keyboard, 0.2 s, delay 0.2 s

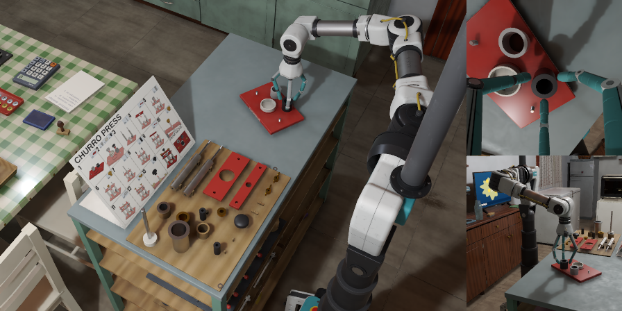R 201 1402 1370, 0 100 0, 82 -1 -57, 49, tips 0 -31 199, 27 15 199, -27 15 199. Base. Camera 1461, 0 78 62, 100 0 0

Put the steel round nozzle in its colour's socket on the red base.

> a19 r14 s21 z8
